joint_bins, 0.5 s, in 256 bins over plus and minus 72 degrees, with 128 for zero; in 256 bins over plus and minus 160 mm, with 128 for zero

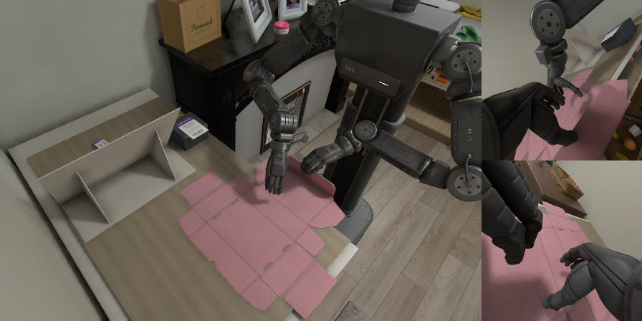R joints 33 33 -62 110 27 -63 31, 457 -41 64, 0 0 -100, 82 57 0, 67, tips 13 0 105, 18 79 106, 4 79 105, -10 80 102, -23 80 90. L joints 30 39 -89 131 152 70 -104, 357 8 98, 38 -18 -91, -82 38 -42, 50, tips 13 -7 104, 18 -70 105, 3 -70 105, -10 -70 102, -23 -72 92. Torso joints 772. Base. Camera 982 293 824, -49 -48 -73, -71 70 2

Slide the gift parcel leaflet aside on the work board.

129 128 129 130 129 126 128 213 128 128 128 128 128 128 128 128 128 128 128 128 128 128 128 126 128 130 131 128 130 125 155 129 127 128 128 128 128 128 128 128 128 128 128 128 128 128 128 128 128 128
